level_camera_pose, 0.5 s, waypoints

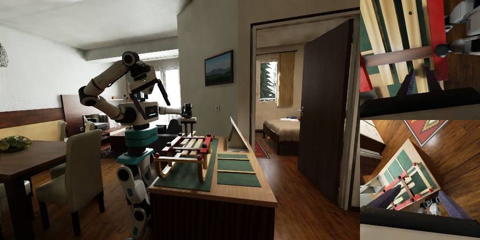R -116 58 810, 35 91 22, -78 42 -47, 128. L 64 345 1401, 0 100 -1, -96 0 27, 35. Base. Camera 504, -1 14 99, 100 5 0
R471515452535591522422542453128 L516586600500600499404500527035 B500500500

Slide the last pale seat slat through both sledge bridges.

L516586601500600499404500528047
